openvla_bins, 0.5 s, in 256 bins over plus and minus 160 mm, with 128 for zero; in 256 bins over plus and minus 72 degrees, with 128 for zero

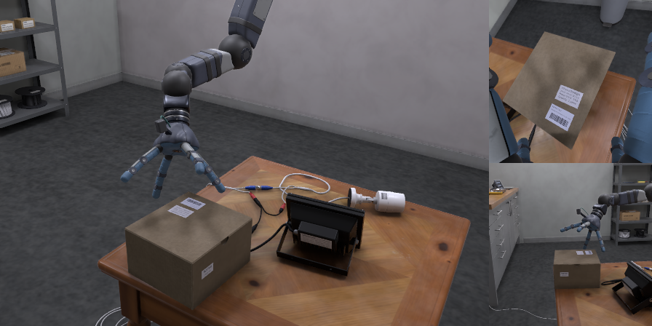R -150 59 1036, 3 96 -29, -54 26 80, 150, tips 0 -114 127, 115 0 129, 0 112 130, -115 0 129. Camera 678, 4 -90 -44

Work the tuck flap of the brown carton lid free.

141 131 120 134 126 139 255 128 128 128 128 128 128 128 128 128 128 128 128
